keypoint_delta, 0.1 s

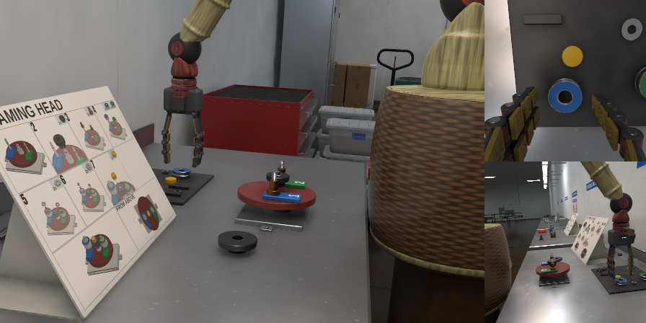R -142 311 1320, 0 100 0, -98 0 18, 66. Camera 373, 1 23 97, 100 -5 0

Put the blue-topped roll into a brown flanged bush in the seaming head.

R500511500
